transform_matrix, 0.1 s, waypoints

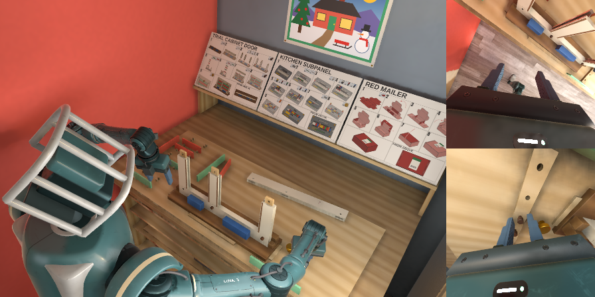R 626 -356 45, 20 12 -97, -51 86 0, 27. L 404 137 290, 24 0 -97, 36 -93 9, 66. Base. Camera -205 -617 1154, 63 49 -61, 63 -77 3
right matrix: -0.835 -0.512 0.202 0.626 -0.496 0.859 0.125 -0.356 -0.237 0.004 -0.971 0.045; gripper: 0.027
left matrix: 0.902 0.357 0.243 0.404 0.369 -0.930 -0.005 0.137 0.224 0.094 -0.970 0.290; gripper: 0.066
base: 0.000 0.000 0.000

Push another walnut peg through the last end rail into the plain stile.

right matrix: -0.830 -0.520 0.202 0.626 -0.504 0.854 0.125 -0.356 -0.237 0.002 -0.971 0.046; gripper: 0.000
left matrix: 0.899 0.355 0.257 0.404 0.368 -0.930 -0.002 0.137 0.238 0.097 -0.966 0.290
base: 0.000 0.000 0.001
